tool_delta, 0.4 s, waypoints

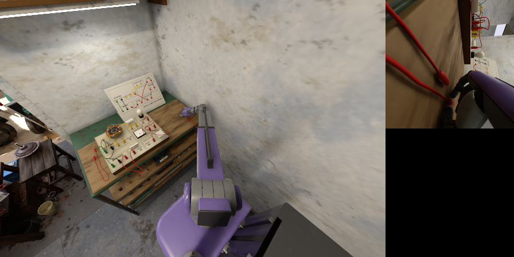R -71 807 855, -24 70 68, -96 -5 -28, 6, tips 16 30 103, 18 66 105, 6 36 87, -8 31 78, -18 32 70. Base. Head -42 50. Camera 1673, 0 76 65, 100 0 0

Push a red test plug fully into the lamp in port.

R502500503500500500494t502505501i501494499m500500499r500500500l500500500 B500500500
